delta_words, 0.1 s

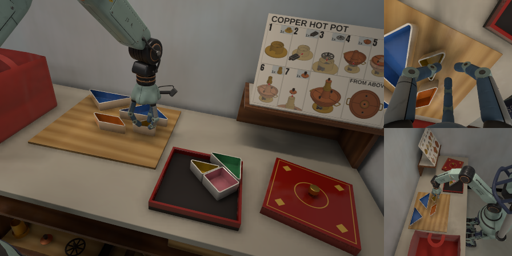R -113 449 686, 0 100 0, -28 0 -96, 30, tips 0 -23 146, 20 11 146, -20 12 146. Base. Camera 528, 6 55 83, 99 -10 0

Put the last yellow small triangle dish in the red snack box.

R left 16 down 5 away 18 ccw 3 close 1t500499500i500500500m500500500 B500500500
